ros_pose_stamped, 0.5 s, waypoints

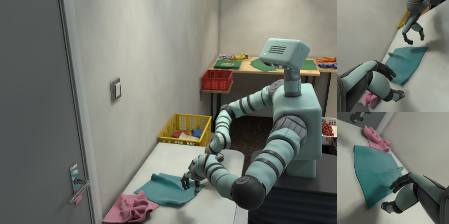R 418 8 165, 3 1 -100, 99 13 3, 36, tips 13 15 105, 18 63 105, 3 63 105. L 407 212 217, 3 -3 -100, -81 58 -4, 37, tips 13 -14 105, 18 -64 105, 3 -65 105. Base. Camera 153 1308 997, 28 -89 -36, -96 -28 -3
right_pose: {position: {x: 0.4182, y: 0.0077, z: 0.1647}, orientation: {x: 0.659, y: 0.752, z: 0.013, w: 0.010}}
right_gripper: {position: 0.0356}
right_thumb: {thumb_x: 0.0128, thumb_y: 0.0151, thumb_z: 0.1046}
right_index: {index_x: 0.0176, index_y: 0.0635, index_z: 0.1054}
right_middle: {middle_x: 0.0032, middle_y: 0.0631, middle_z: 0.1052}
left_pose: {position: {x: 0.4069, y: 0.2116, z: 0.2167}, orientation: {x: -0.458, y: 0.889, z: -0.021, w: 0.006}}
left_gripper: {position: 0.0374}
left_thumb: {thumb_x: 0.0126, thumb_y: -0.0143, thumb_z: 0.1047}
left_index: {index_x: 0.0180, index_y: -0.0640, index_z: 0.1050}
left_middle: {middle_x: 0.0032, middle_y: -0.0646, middle_z: 0.1052}
base: {forward: 0.0000, left: 0.0000, turn_left: 0.000}

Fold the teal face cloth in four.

right_pose: {position: {x: 0.4196, y: 0.0280, z: 0.1338}, orientation: {x: 0.742, y: 0.671, z: 0.012, w: 0.013}}
right_gripper: {position: 0.0354}
right_thumb: {thumb_x: 0.0127, thumb_y: 0.0152, thumb_z: 0.1046}
right_index: {index_x: 0.0176, index_y: 0.0643, index_z: 0.1054}
left_pose: {position: {x: 0.4070, y: 0.2114, z: 0.2165}, orientation: {x: -0.458, y: 0.889, z: -0.021, w: 0.006}}
left_gripper: {position: 0.0369}
left_thumb: {thumb_x: 0.0124, thumb_y: -0.0143, thumb_z: 0.1046}
left_index: {index_x: 0.0171, index_y: -0.0639, index_z: 0.1050}
base: {forward: -0.0001, left: 0.0002, turn_left: 0.000}
